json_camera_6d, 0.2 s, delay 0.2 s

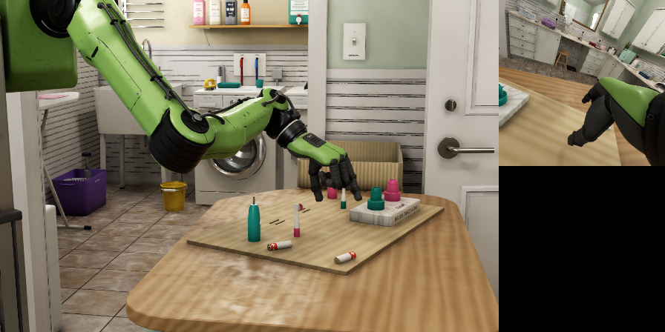R 176 57 1413, 26 94 23, 78 -6 -63, 50, tips 15 3 125, 15 92 127, 6 44 74, -10 40 66. Base. Camera 1292, -1 -98 -19
{"arm": {"position": [0.176, 0.057, 1.413], "rotation": [0.573, -0.344, 0.744, 0.778, -0.058, -0.626], "gripper": 0.050, "thumb": [0.015, 0.003, 0.125], "index": [0.015, 0.092, 0.127], "middle": [0.006, 0.044, 0.074], "ring": [-0.010, 0.040, 0.066]}, "base": [0.000, 0.000, 0.000]}

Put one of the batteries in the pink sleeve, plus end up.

{"arm": {"position": [0.118, 0.083, 1.367], "rotation": [0.699, -0.411, 0.586, 0.634, -0.023, -0.773], "gripper": 0.028, "thumb": [0.015, 0.021, 0.125], "index": [0.014, 0.080, 0.126], "middle": [0.006, 0.044, 0.074], "ring": [-0.010, 0.040, 0.066]}, "base": [0.000, 0.000, 0.000]}
